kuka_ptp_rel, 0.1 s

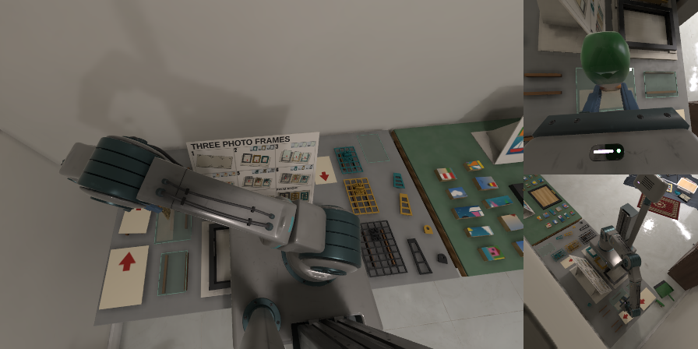R joints -74 62 -13 72 8 82 144, 271 460 113, -19 -54 -82, -97 -4 25, 35. Torso joints 614. Base. Head -6 62. Camera -13 143 796, 47 -5 -88, -10 -99 0

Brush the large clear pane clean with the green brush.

PTP_REL {A1 -0.06, A2 1.85, A3 0.35, A4 -4.02, A5 0.65, A6 1.06, A7 0.82}
GRIP(24.7)
